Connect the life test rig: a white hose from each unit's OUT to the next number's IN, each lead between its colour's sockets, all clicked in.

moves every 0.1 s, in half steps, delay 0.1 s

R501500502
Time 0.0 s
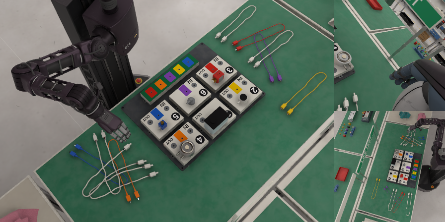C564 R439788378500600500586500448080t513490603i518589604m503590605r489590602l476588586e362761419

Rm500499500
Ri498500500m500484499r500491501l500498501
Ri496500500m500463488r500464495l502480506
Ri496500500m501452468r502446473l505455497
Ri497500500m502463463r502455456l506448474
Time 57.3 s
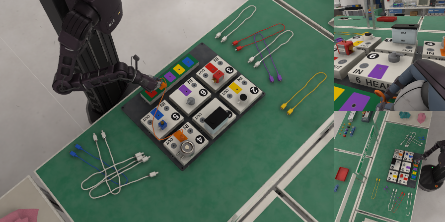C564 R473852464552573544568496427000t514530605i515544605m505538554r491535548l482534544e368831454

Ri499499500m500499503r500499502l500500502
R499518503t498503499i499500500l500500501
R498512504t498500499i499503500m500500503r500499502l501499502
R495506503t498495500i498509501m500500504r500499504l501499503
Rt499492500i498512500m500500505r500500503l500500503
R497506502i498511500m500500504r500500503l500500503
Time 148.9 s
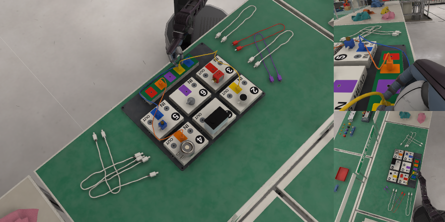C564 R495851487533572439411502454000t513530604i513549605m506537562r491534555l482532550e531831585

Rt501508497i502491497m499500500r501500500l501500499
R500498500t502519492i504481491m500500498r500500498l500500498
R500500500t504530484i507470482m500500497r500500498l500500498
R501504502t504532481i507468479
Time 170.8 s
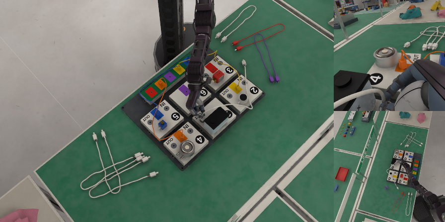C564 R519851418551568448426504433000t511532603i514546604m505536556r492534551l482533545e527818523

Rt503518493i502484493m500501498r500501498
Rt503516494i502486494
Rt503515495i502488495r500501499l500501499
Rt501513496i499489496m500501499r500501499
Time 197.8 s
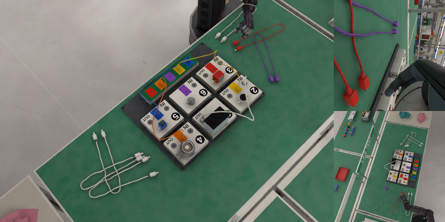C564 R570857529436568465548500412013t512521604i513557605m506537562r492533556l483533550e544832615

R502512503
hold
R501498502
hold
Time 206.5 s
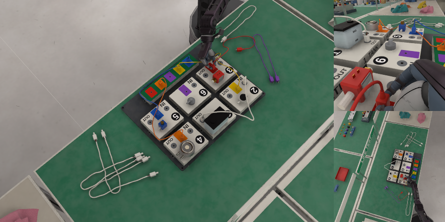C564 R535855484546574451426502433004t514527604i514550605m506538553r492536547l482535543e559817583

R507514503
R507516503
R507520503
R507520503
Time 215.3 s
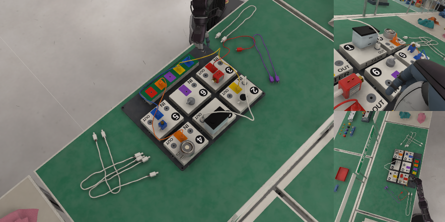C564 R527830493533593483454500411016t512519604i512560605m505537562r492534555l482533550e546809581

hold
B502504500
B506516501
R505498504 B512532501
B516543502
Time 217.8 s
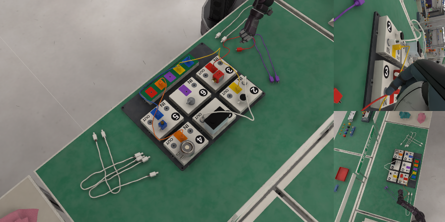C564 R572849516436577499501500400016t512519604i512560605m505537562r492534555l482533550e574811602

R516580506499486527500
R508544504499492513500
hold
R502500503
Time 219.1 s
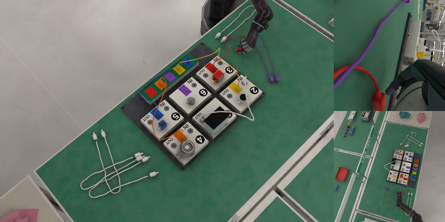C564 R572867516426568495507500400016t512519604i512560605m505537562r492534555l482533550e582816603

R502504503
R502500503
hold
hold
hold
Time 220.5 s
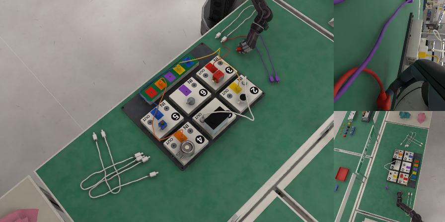C564 R572868516426568495507500400009t512523604i513554605m505537562r492534555l482533550e582816603

Rt500503500i500495500
Rt501500500i500498499
Rt501505499i501493498m500500499r500500499l500500499
R499498503t501510497i502489496m500500497r500500497l500500498
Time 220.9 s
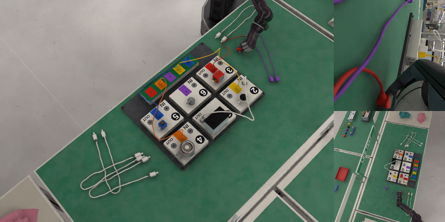C564 R572868516426568495507500400007t513524604i513551606m505537562r492534555l482533550e582816603

Rt501513496i502488496
Rt501513496m500500497l501500498
Rm500500497r500500498l501500498
Ri502488496r500500498
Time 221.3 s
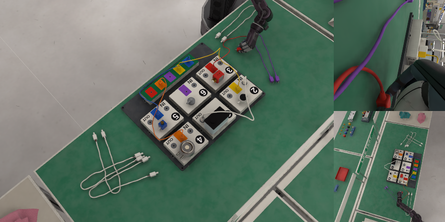C564 R572868516426568495507500400005t513526604i513549605m505537559r492534552l483533547e582816603

Rm500500497r500500498l500500498
R501484502
R501458502m500500497r500500498l500500498
R487432506501504494500
R466414513501512487500
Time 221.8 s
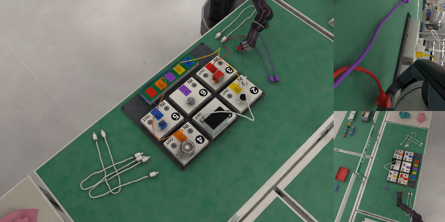C564 R572862516427568495506500400005t513526604i513549605m506537555r492534550l482533545e577814603

R443420519500520478500m500501498r499501498l500501499
R425442521499526469500
R422470521495528465500
R430486518494526463500
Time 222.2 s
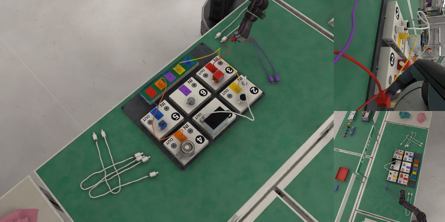C564 R561849519438578504494500400005t513526604i513549605m506538553r492535548l482534544e567811605

R445494511493522461500r500501499l500501499
R460496505491520462500
R479486502490514463500
R499468498489508462500
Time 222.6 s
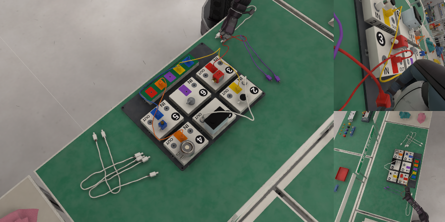C564 R549848522468594508475500403005t513526604i513549605m506538553r491535547l482535543e562811608

R517442496490502463500
R532418498492498467500e484476491
R533414499496496476500e472462490
R520434501499498488500e470460491
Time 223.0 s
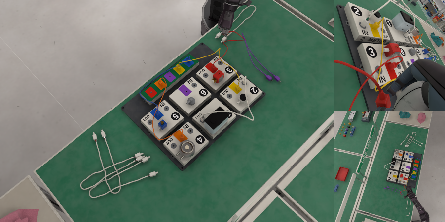C564 R553834521493600502475500403005t513526604i513549605m506538553r491536547l482535543e559807607

R508462502e480470492
R503482501
hold
hold
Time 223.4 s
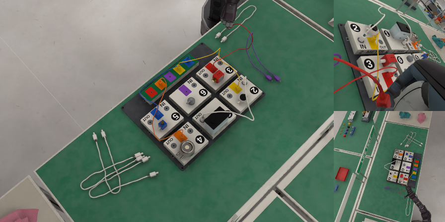C564 R555827521496600502475501403005t513526604i513549605m506538553r491536547l482535543e556803607

hold
R502500503
hold
B499497500
B496490500
B494483500
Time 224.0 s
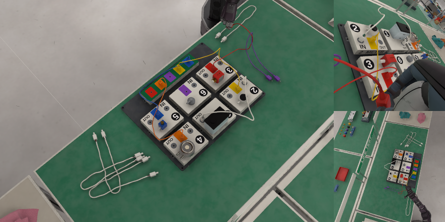C564 R554827520496600502475501403005t513526604i513549605m506538553r491536547l482535543e555803606

B491476500
B489470500
B487464500
B485459500
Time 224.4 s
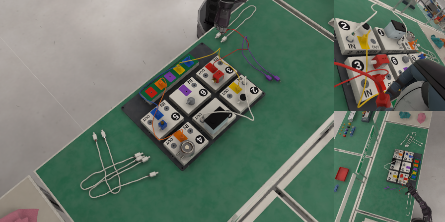C564 R544827511496600502475501403005t513526604i513549605m506538553r491536547l482535543e545803596

B483454501
B481450501
B480447500
B480445500
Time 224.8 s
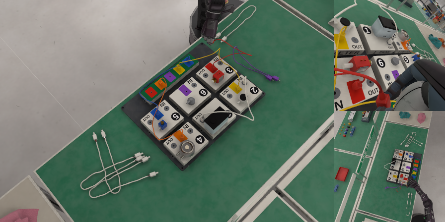C564 R527828495496600502475501403005t513526604i513549605m506538553r491536547l482535543e528803582

B479443500
B479443501
B479442501
B480444500
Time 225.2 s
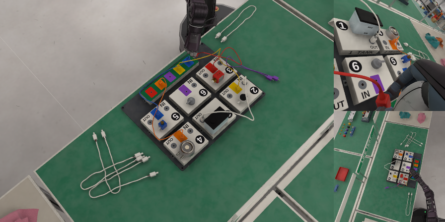C564 R509827478496600502476501403005t512526604i513549605m506538553r491536547l482535543e509803564

B481447500
B482450500
B483454500
B484458500
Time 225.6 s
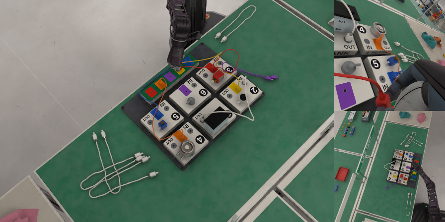C564 R493828463496600502475501403005t512526604i513549605m506538553r491536547l482535543e496803551

B486463501
B488469501
B491475500
B493481500
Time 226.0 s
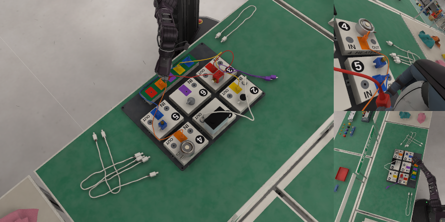C564 R480828452496600502476501403005t512526604i513549605m506538553r491536547l482535543e481803538

R504498502 B496489500
B498496500
hold
hold
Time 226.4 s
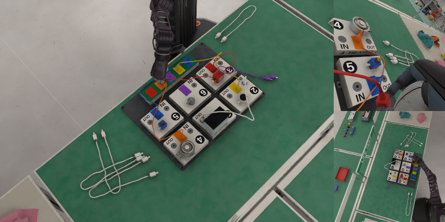C564 R478828450496600502476501403005t512526604i513549605m506538553r491536547l482535543e479803536

hold
hold
hold
hold
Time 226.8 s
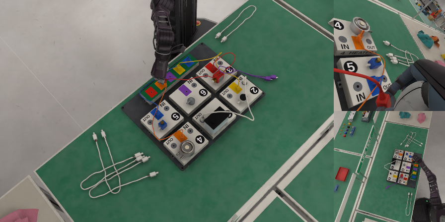C564 R478828450496600502476501403005t512526604i513549605m506538553r491536547l482535543e479803536

hold
R493500504495506486500e492500506
R481500508491512472500e482500517
R467500512489518462500e475502527
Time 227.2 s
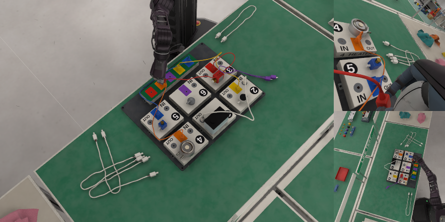C564 R476828450506600499472501404005t512526604i513549605m506538553r491536547l482535543e477803538

R460502515484520455500e472506533
R453518520480522453500e476520543
R451538521479522454500e494536541
R455572519477522455500
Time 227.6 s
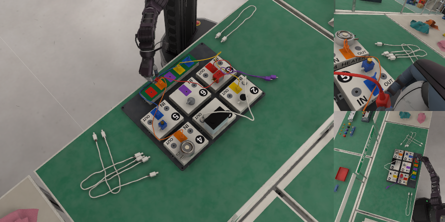C564 R467831453538591484458502409005t512526604i513549605m506538553r491536547l482535543e472808546

R460598515475522456500t503512497r500501500
R475594512479518466500
R485576510486512476500
R496542505492506488500
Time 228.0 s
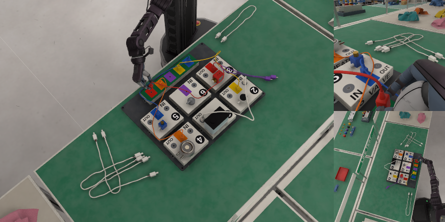C564 R461850455557575466447502415005t514526604i513549605m506538553r492536547l482535543e478817550

R501512502
hold
Rt500512496
hold
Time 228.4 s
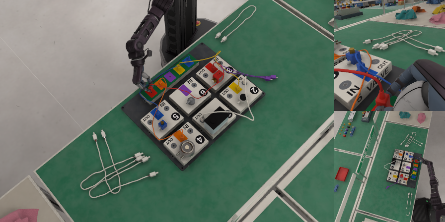C564 R461852455558573465446502416005t514526604i513549605m506538553r492536547l482535543e478817550

hold
hold
R504498499
hold
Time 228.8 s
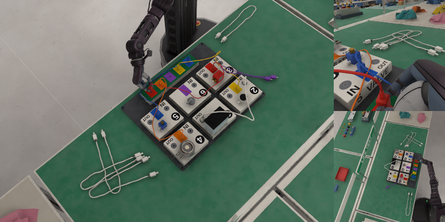C564 R461852455558573465446502416005t513526604i513550605m506538553r492536547l482535543e478817550

hold
hold
R502502503499500498500
R502506506497500495500
R503512505
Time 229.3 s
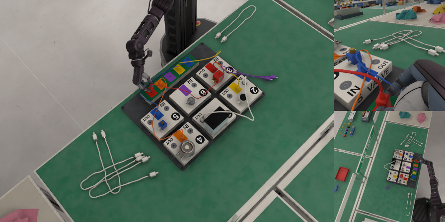C564 R461852455558573464446502416005t513526604i513550605m506538553r492536547l482535543e478817550

R502514503
R503510501
R503506501
R504506502
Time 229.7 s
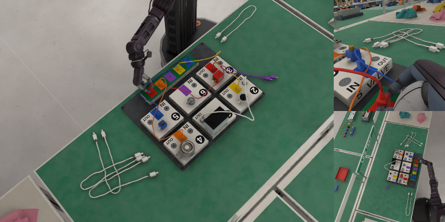C564 R461855455560571464446502416005t513526604i513550605m506538553r492536547l482535543e479817550

R502506503
R502506503
R504506502
hold
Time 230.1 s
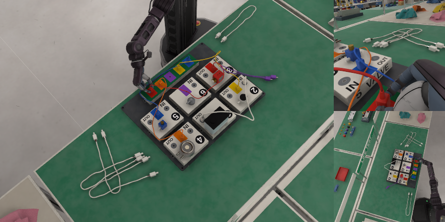C564 R461855455560571463446502416005t514526604i513550605m506538553r492536547l482535543e479817549

hold
Rt500514496i502486494
Rt500516495i503483493
R504508502
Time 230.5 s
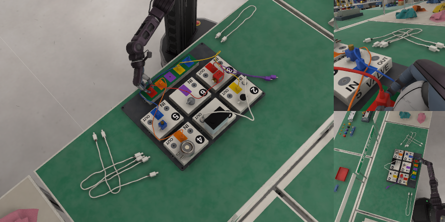C564 R461855455560571463446502416005t514526604i513549605m506538553r492536547l482535543e479817549

R504512502
R504514502
R504516502
R504518502
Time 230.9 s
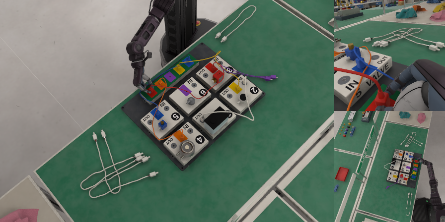C564 R461856455560571463446501416005t514526604i515549605m506538553r492536547l482535543e480817549

R502518503
hold
R505516504
hold
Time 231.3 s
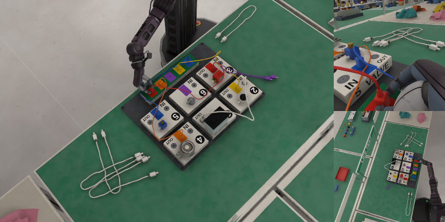C564 R461857455560571463446501416005t515526604i515549605m506538553r492536547l482535543e480817548

hold
hold
R504504502t499509498i500491497
R504498502t500499500i500499500
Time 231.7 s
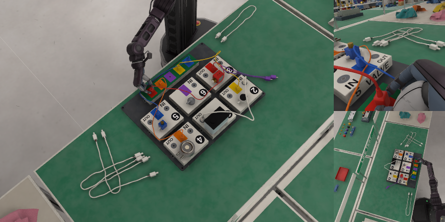C564 R461857455560571463446501416005t515526604i515549605m506538553r492536547l482535543e480817548

R504498502t500498500i500502500
R504494502t500497500i500503500
R508476502t500498500
R510458501
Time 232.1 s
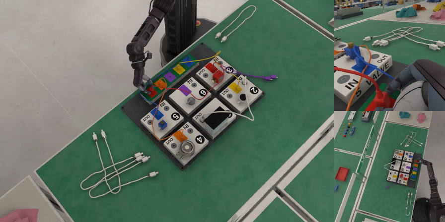C564 R461856455560572464446502416009t514523604i515552606m506538553r492536547l482535543e480817549

R508466502t500501500i500503500m500499503r500499502l500499502
Rt499501500i499503500m500500505r500498503l500499503
R504498502i498502500m500500505r500498506l501498503
Rt499500500i498501500m500500505l501499504
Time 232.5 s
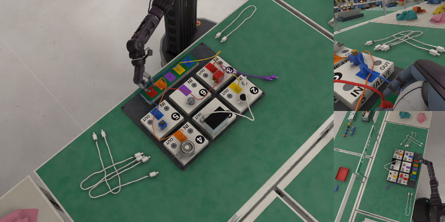C564 R462851455560572464446502416010t514524604i514555605m506538557r492534550l482534545e479818551

Rm500499504l500500503
Rt499505500i500495500m500499504r500500503l500500504
R501498502
Ri500494500
